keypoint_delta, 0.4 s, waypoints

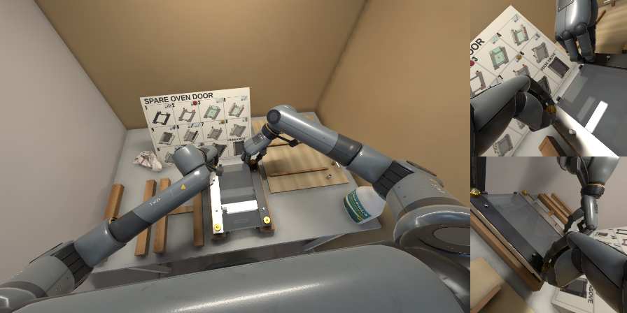R 75 609 403, 1 100 0, -94 1 -35, 13, tips 16 32 123, 25 62 124, 6 61 124, -13 40 59. L -91 608 378, -1 100 1, -25 0 -97, 13, tips 17 -32 123, 25 -62 125, 6 -60 124, -13 -40 60. Base. Camera 658, 0 82 57, 100 0 0

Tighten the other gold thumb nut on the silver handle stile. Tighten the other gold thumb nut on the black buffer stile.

R500500498486501481513501522t503518494i499492497m500492497r500501499 L498501502491500521511500476t502481494i499510497m500508497r500499498 B500500500
